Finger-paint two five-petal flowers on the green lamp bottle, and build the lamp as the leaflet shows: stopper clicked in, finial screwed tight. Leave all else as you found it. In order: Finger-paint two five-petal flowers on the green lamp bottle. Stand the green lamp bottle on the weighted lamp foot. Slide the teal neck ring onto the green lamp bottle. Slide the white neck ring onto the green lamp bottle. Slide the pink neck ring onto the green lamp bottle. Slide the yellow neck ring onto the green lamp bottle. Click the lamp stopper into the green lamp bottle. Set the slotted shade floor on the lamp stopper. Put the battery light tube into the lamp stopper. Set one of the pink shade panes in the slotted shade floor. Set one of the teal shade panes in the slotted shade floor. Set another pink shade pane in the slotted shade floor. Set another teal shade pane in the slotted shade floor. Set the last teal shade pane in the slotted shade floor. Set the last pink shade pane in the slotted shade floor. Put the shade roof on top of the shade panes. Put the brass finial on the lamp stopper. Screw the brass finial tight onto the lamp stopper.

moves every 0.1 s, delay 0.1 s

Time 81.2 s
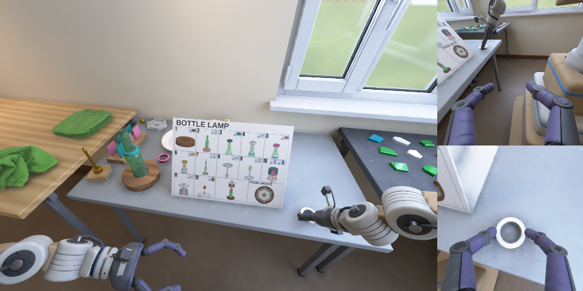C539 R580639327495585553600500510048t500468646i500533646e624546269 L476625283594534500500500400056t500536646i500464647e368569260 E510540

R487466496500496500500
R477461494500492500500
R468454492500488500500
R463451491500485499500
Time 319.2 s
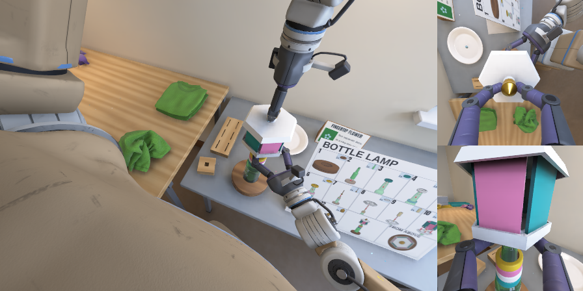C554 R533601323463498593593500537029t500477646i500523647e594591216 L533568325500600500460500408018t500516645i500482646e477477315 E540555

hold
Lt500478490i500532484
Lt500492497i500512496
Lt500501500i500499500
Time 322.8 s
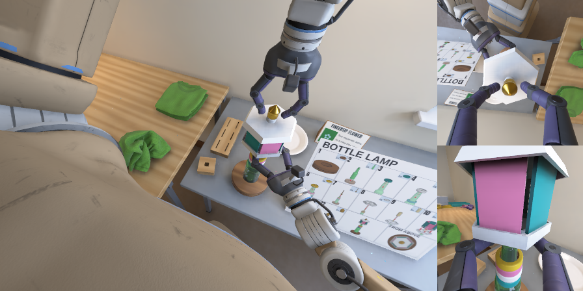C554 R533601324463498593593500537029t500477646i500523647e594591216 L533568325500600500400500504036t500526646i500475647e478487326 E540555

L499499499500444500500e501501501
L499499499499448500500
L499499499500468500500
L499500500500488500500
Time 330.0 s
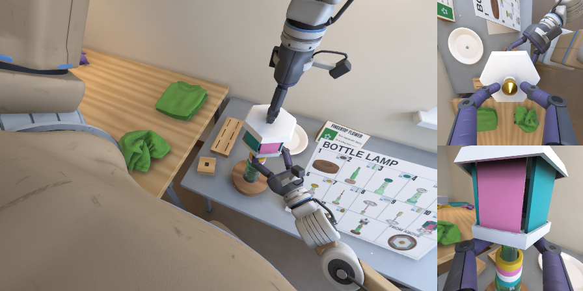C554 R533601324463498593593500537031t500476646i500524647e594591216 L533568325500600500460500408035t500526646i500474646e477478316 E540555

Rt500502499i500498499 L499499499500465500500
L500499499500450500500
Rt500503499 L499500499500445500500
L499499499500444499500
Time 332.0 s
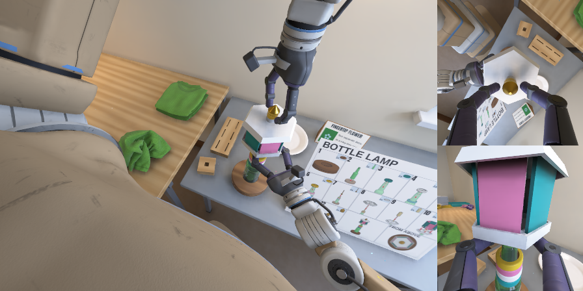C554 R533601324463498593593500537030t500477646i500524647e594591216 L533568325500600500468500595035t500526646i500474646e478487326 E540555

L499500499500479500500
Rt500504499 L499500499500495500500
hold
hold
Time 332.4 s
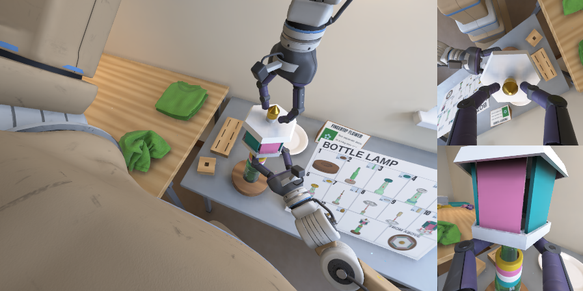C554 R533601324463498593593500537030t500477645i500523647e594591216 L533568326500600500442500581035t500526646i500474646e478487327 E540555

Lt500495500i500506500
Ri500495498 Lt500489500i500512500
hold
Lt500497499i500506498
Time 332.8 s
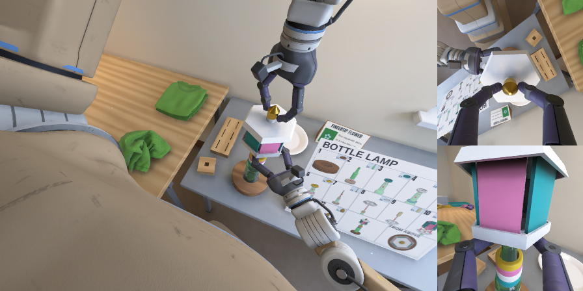C554 R533601324463498593593500537030t500477645i500523647e594591216 L533568326500600500442500582022t500519646i500481647e478487327 E540555

Lt500486493i500523489
Lt500474486i500539476
Rt500505499i500495499 L499499499500503500500t500468482i500544470
L499498499500520500500t500470483i500543472e500495495
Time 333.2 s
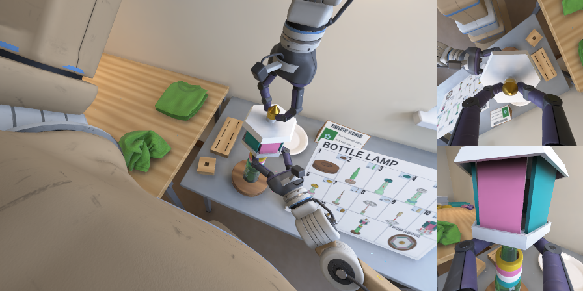C554 R533601324463498593593500537030t500477645i500523647e594591216 L533569325500600500444500583018t500518645i500483645e478487327 E540555

L499498499500539500500t500469482i500544471
L500498498500547499500t500469483
L500497499500548499500
L499497499501549500500
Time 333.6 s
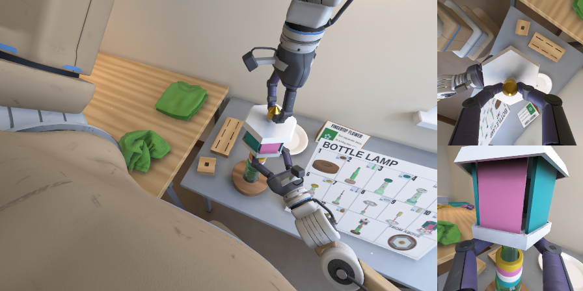C554 R533601323463498593593500537030t500477646i500524647e594591216 L533569325500600499495501600018t500517644i500483645e477485325 E540555

Rt500507499i500489497 L499497499501549500500e501491489
Rt500518493i500472488 L499497499501549500500
Rt500530486i500457476 L499497498500549500500
Rt500533482i500453471 L499497499500550500500
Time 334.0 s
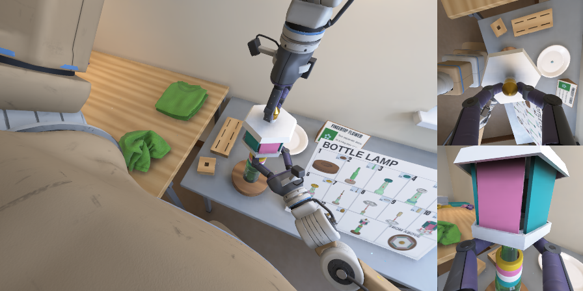C554 R533601323463498593593500537027t500478646i500522646e594591216 L533569325500600500564500577018t500517644i500483645e477482321 E540555

Rt500532483i500455473 L500497499500549499500
Ri500456474 L500497499500550499500e501497496
Rt500530484 L499497499501549500500e501500499
Rt500530485 L499497499501550500500
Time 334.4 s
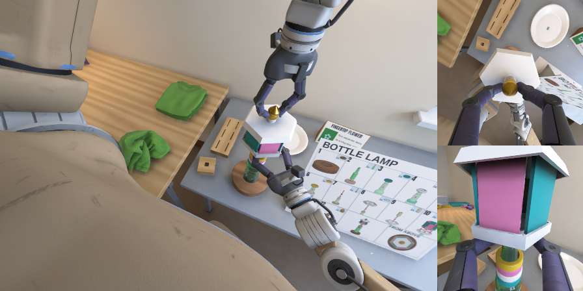C554 R533601323463498593593500537026t500479645i500522646e594591216 L533569325500600500599500515018t500517644i500483645e477480319 E540555

L499497499500550499500e501501501
L499497499500550499500
L499497499500546500500e501502502
L499497498500529500500
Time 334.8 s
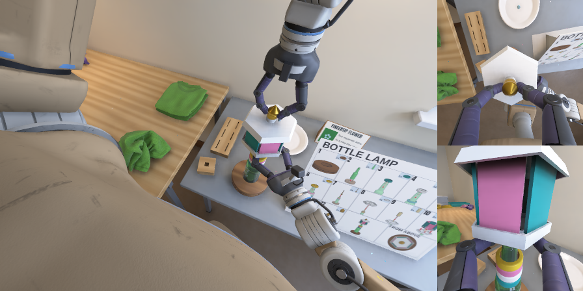C554 R533601323463498593593500537026t500479645i500522646e594591216 L533569326500600500579500438018t500517644i500483645e477480319 E540555

L500497499500511500500
hold
hold
L499497498500512499500
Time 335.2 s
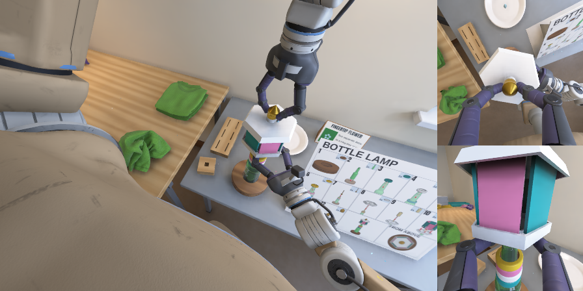C554 R533601323463498593593500537026t500479645i500522646e594591216 L533569326500600500572500431018t500517644i500483645e477480319 E540555

L499497498500524499500
L499497499500528500500e502502502
L499497499500527500500
L500497499500517500500
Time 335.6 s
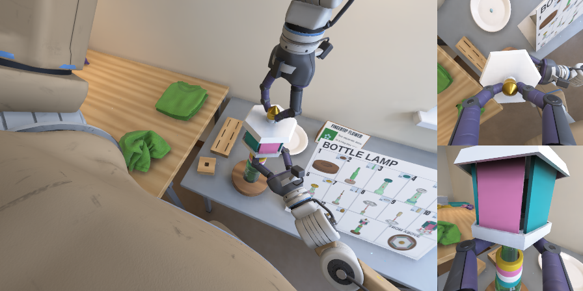C554 R533601324463498593593500537026t500479645i500522646e594592216 L533569326500600500546500411018t500517644i500483645e477480319 E540555

L499497498500506500500
hold
hold
L499497499500512500500
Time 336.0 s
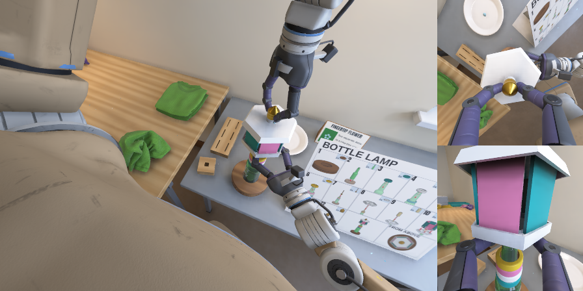C554 R533601323463498593593500537026t500479645i500522646e594592216 L533569325500600500537500407018t500517644i500483645e477480319 E540555

L500497499500524500500e501503502
L499497499500529500500
L499497499500527500500
L499497499500517500500
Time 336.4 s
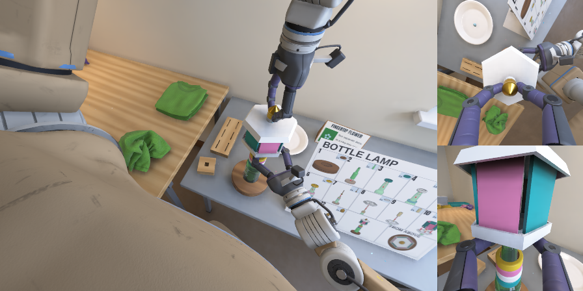C554 R533601323463498593593500537026t500479645i500522646e594591216 L533569326500600500504500400018t500517644i500483645e477480319 E540555

L499497498500507500500
hold
hold
L500497499500519500500
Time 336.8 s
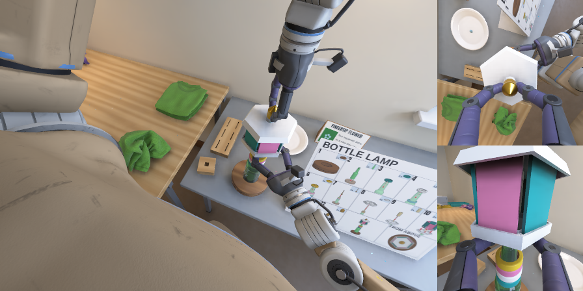C554 R533601323463498593593500537026t500479645i500521646e594592216 L533569325500600500494500400018t500517644i500483645e477479318 E540555

L500497499500536500500
L499496499500528500500
Rt500531484i500457476
L499497499
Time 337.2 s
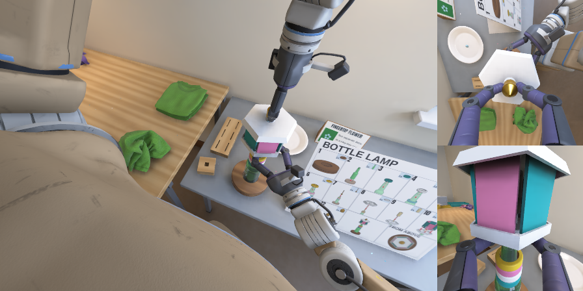C554 R533601324464498593593500536026t500478646i500521645e594592216 L533569325500600501461500408017t500517644i500483645e477478316 E540555

hold
Rt500525489i500466485 Lt500477489i500535481
Rt500509497i500488496 Lt500492497i500513495
Rt500499500i500500501 Lt500501500i500499500
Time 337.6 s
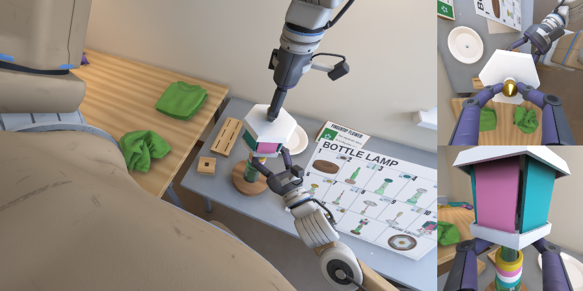C554 R533601324464498593593500536027t500478646i500521646e594592216 L533569325500600500461500408018t500517645i500483646e477478316 E540555

Ri500499500 Lt500503500i500497500
Rt500501500i500499500 Lt500504500i500496500
L499498499500501500500
Lt500502500i500498500
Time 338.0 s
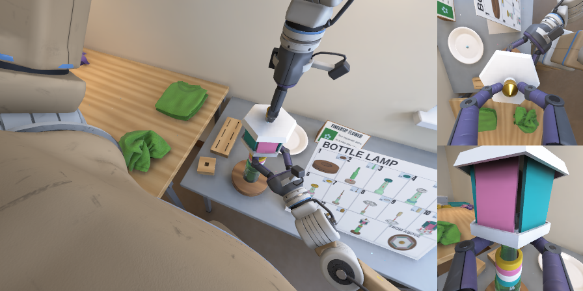C554 R533601323463498593593500537030t500476646i500523646e594591216 L533568326500600500460500408026t500522645i500479646e477478316 E540555

Rt500503499 Lt500502500i500497500
Ri500497499 L499499499500497500500t500503501
Rt500503499 L499499499500483500500i500497501
Rt500503499 L499499499500467500500t500502501
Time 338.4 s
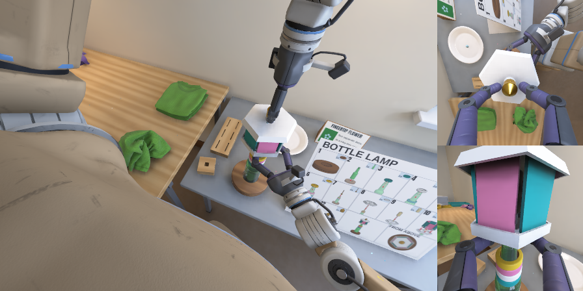C554 R533601324463498593593500537030t500476646i500523646e594591216 L533568326500600500464500407031t500524645i500477646e477478317 E540555

Ri500496499 L499499499500459500500
Rt500504499 L499499499500458499500t500501500i500499500
Ri500495499 L499499499500458499500
L499499499500458500500
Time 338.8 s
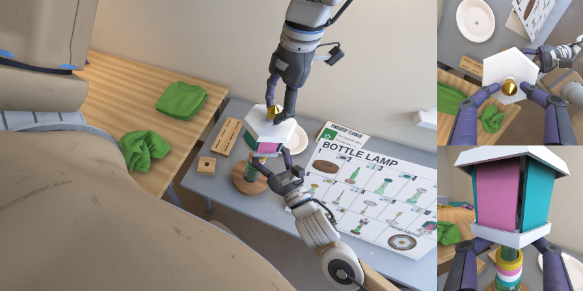C554 R533601324463498593593500537029t500477646i500523646e594591216 L533568326501600500531500405035t500526646i500475647e477481321 E540555

L500499499500459500500
Ri500494498 L500498499500462500500
Rt500504498 L498498499500475500500
Ri500493498
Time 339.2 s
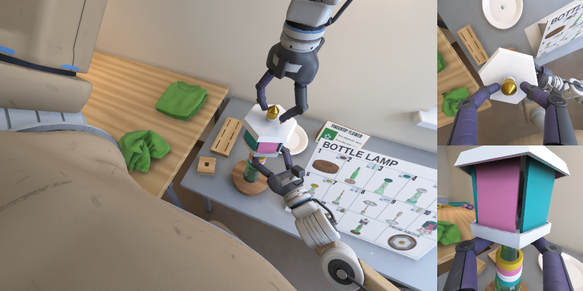C554 R533601323463498593593500537029t500477646i500523646e594591216 L533568326500600500574500433035t500526646i500475647e477483323 E540555

hold
Rt500502500i500497500 L499499499
Rt500510497i500485496 Lt500489500i500512500
Rt500522492i500469487 L499499500500500500500
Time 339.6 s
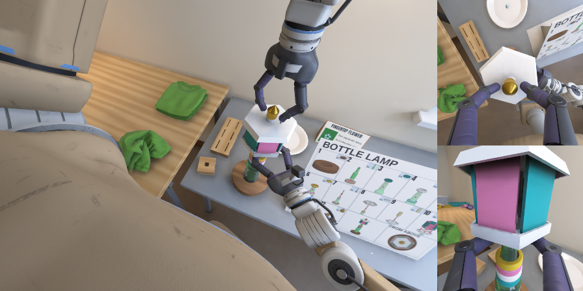C554 R533601324463498593593500537029t500477646i500522646e594591216 L532568326500600500575500434032t500524646i500476647e477483323 E540555

Rt500533483i500455473 Lt500497500i500505499
Rt500533483i500455472 Lt500487494i500521491
Rt500533483i500454472 Lt500475487i500537479
Lt500467481i500545470
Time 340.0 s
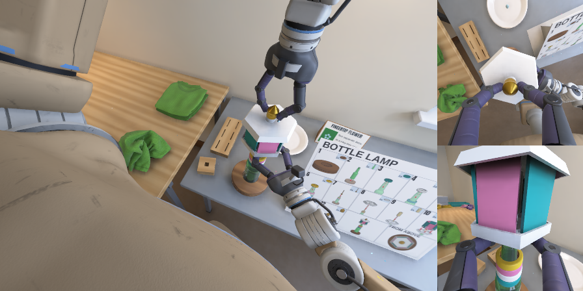C554 R533601324463498593593500537026t500479645i500521646e594591216 L532568326500600500575500434021t500519646i500482646e477483323 E540555

L500498498500512500500
Ri500455472 L500498498500532500500t500468482i500545470
L499498498500535500500
L498497499500519500500t500471485i500542473
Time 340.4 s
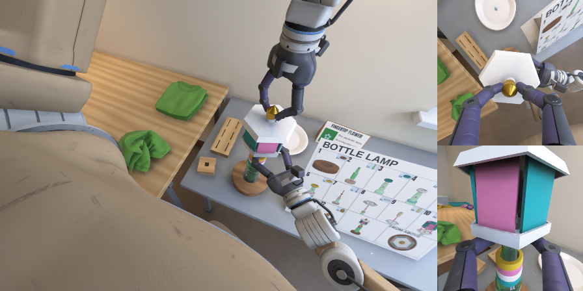C554 R533601323463498593593500537026t500478645i500521645e594591216 L532569326500600500548500413018t500517644i500483646e477482322 E540555

L499497499t500471484i500543472
Lt500470483i500545470
hold
L499497498500508500500
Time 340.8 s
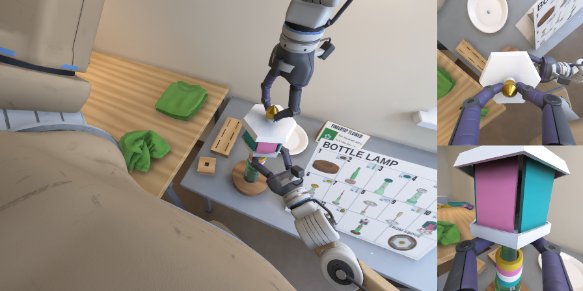C554 R533601323463498593593500537026t500478645i500521645e594592216 L533569326500600500545500411018t500517644i500483646e477482322 E540555

L499497499500522500500
L499497499500524500500
L499497498500514500500
Rt500535481i500457474
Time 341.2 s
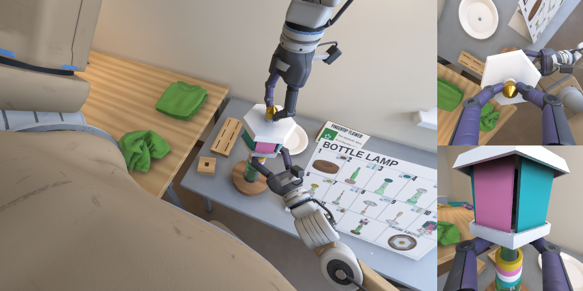C554 R533601323464498593593500537026t500477646i500520644e594592216 L533569326500600500522500402017t500517644i500483646e477481321 E540555

hold
hold
L499497499500497499500
Rt500527488i500466484 L499497499500494499500t500476489i500536480
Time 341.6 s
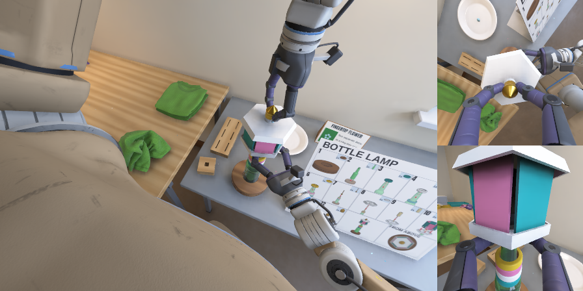C554 R533601323464498593593500536026t500477646i500519644e594592216 L533569326500600500521500402017t500517644i500483646e477481320 E540555

Rt500510497i500487496 L499497499500495500500t500492497i500513495
Rt500499500i500501500 Lt500501500i500499500
Rt500497500i500503500 Lt500503500i500497500
Rt500496499i500505500 Lt500505500i500496500
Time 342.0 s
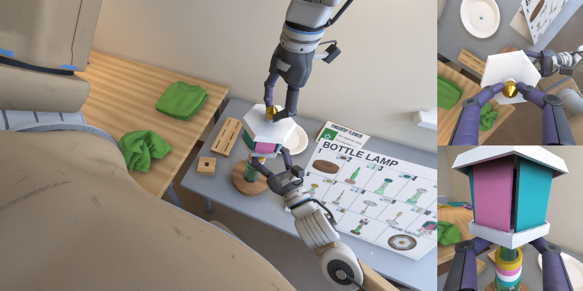C554 R533601323463498593593500537029t500475646i500521645e594592216 L533569326500600500527500404021t500519645i500481646e477481321 E540555

Rt500491499i500511501 Lt500510500i500491500
Rt500492500i500512502 Lt500510501i500491500
Rt500495500i500508501 Lt500505501i500494500
hold
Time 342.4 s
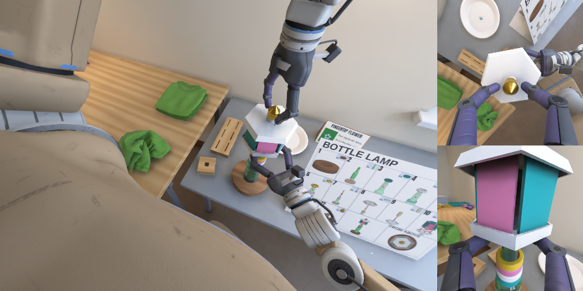C554 R533601324463498593593500537049t500466646i500532646e594591216 L533568326500600500527500404041t500529646i500472646e477481321 E540555

Ri500501500
R500498498 L499497499
R502498491 L499488499
R506499482 L499477498
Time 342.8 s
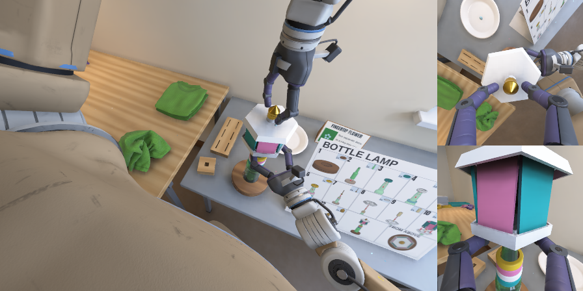C554 R534601322463498593593500537050t500466646i500533646e595591215 L532566326500600500527500404040t500528646i500472646e476480320 E540555

R509499473 L499467498
R511500467 L499462498
R512500465 L499467499
R512500467e515494474 L499476499
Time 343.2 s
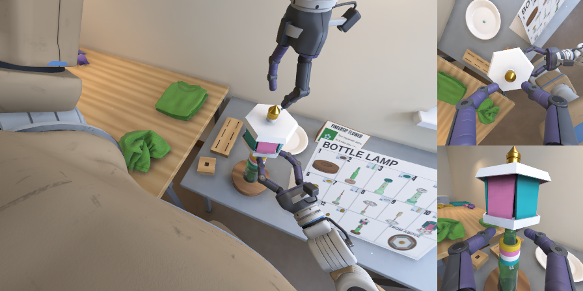C554 R538601311463498593593500537050t500466646i500533646e599591207 L532554326500600500527500404040t500528646i500472646e475476315 E540555

R509499475 L500488499
R506499483
R503499491
L498499500
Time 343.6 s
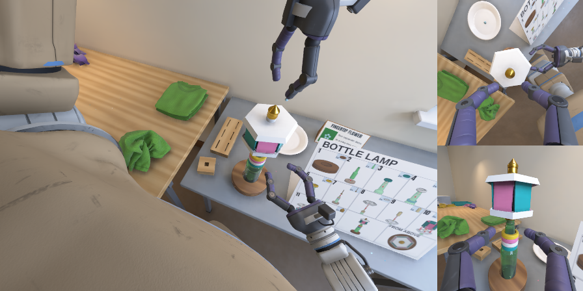C554 R542602302463498593593500537050t500466646i500533646e604589197 L533550326500600500527500404040t500528646i500472646e475474312 E540555

hold
hold
hold
hold
